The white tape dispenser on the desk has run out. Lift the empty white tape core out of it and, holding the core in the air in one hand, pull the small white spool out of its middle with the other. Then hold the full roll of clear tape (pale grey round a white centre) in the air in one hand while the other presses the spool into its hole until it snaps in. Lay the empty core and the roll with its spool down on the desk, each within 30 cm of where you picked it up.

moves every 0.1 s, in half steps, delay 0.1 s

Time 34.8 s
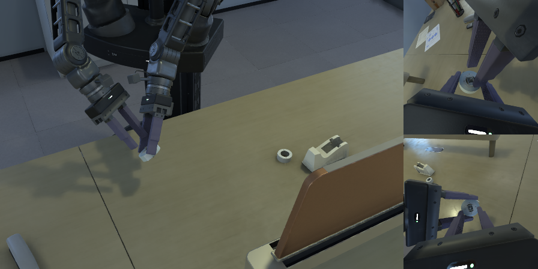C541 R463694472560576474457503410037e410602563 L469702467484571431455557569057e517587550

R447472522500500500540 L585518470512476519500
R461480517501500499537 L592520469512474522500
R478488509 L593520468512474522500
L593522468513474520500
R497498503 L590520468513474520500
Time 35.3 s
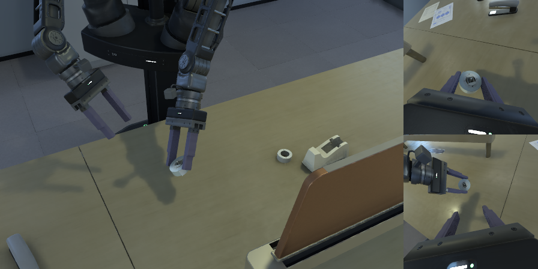C541 R452688476560576474457503410070e403596568 L492708459486575435432540561057e527590550

L590518468512474519500
L592520469512476519500
L592520469511474520500
L589520469511474520500
L589518469512474519500
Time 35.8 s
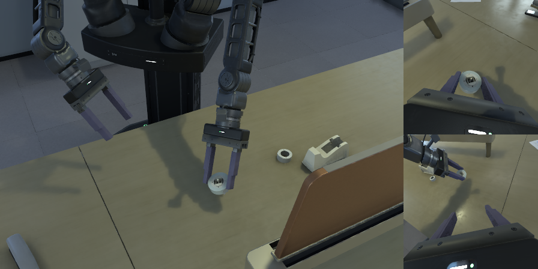C541 R451688476560576474457503410080e403596569 L518714450486580442413517545057e535597547

L579520473511478517500e498534469
L560526479508482514500e500536470
L537528487504488507500e506534478
L517526495501494501500
L503518500
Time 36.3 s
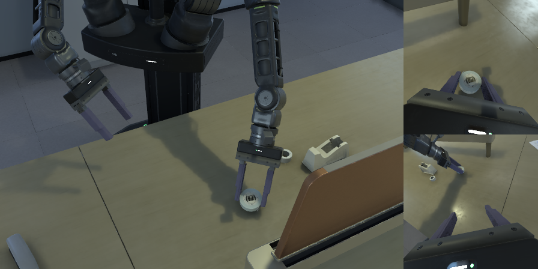C541 R451688476560576474457503410080e402596569 L537722443484583447404500529057e536606540

L500508503
L500502503500500500515
hold
hold
hold
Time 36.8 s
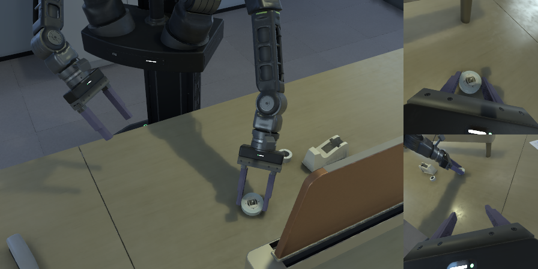C541 R451688476560576474457503410080e403596568 L538724442484583446404500528057e537609539

hold
hold
hold
hold
hold
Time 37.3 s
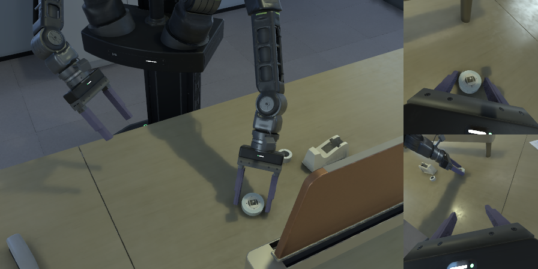C541 R451688476560576474457503410080e402596568 L538725442484583447404500528072e537609539

hold
hold
L500484506500500500528
L502468511
L505444520
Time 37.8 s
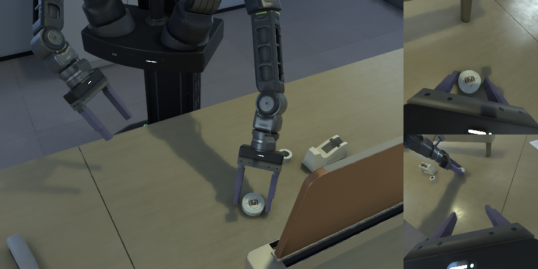C541 R451688476560576474457503410080e402596568 L538724443484583447404500528072e537608539

L506426530
L507418531
L507422529
L504440521
L502462514
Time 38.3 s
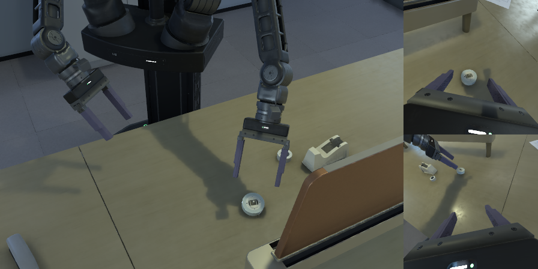C541 R451688476560576474457503410080e402596568 L540705449485583446404500528100e534594550

L503482509
hold
hold
hold
hold
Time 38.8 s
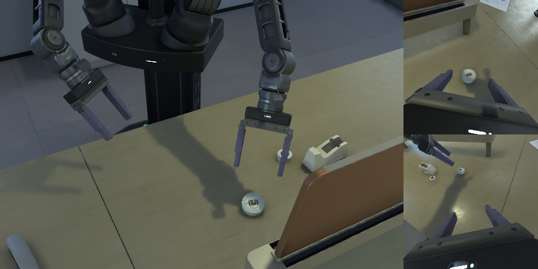C541 R451688476560576474457503410080e403596568 L540700451484583447404500528100e533591552

hold
hold
hold
hold
hold
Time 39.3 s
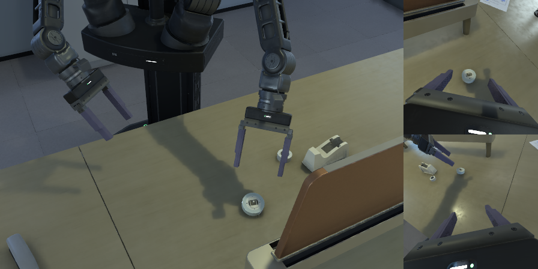C541 R451688476560576474457503410080e403596568 L541700451484583447404500528100e533591552

done
